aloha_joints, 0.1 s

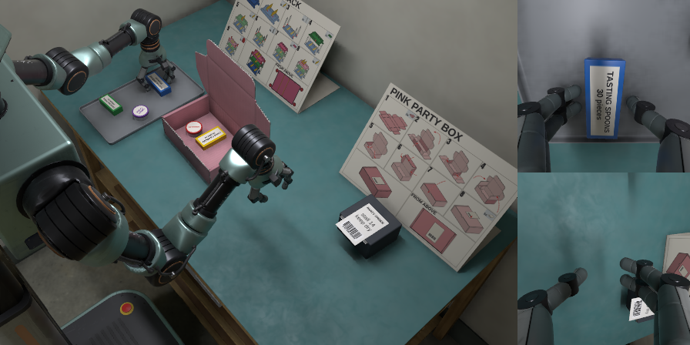R joints 17 -5 114 -3 -114 0, 523 -207 167, 29 5 -95, 96 -1 29, 40, tips 0 -29 145, 12 28 146, -12 28 146. L joints 41 22 44 16 -87 -19, 591 449 21, 0 0 -100, -100 5 0, 55, tips 0 37 146, 12 -35 146, -12 -35 146. Torso joints 756. Base. Camera -4 -785 1231, 40 47 -79, 77 -64 0
[0.715, 0.381, 0.769, 0.286, -1.520, -0.323, 0.44, 0.000, 0.037, 0.146, 0.012, -0.035, 0.146, -0.012, -0.035, 0.146, 0.301, -0.088, 1.982, -0.044, -1.983, -0.004, 0.32, 0.000, -0.029, 0.145, 0.012, 0.028, 0.146, -0.012, 0.028, 0.146, 0.756, 0.000, 0.000, 0.000]

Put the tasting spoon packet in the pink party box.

[0.716, 0.381, 0.766, 0.285, -1.518, -0.323, 0.40, 0.000, 0.033, 0.146, 0.012, -0.031, 0.146, -0.012, -0.031, 0.146, 0.302, -0.088, 1.980, -0.044, -1.982, -0.004, 0.32, 0.000, -0.029, 0.145, 0.012, 0.028, 0.146, -0.012, 0.028, 0.146, 0.755, 0.000, 0.000, 0.000]
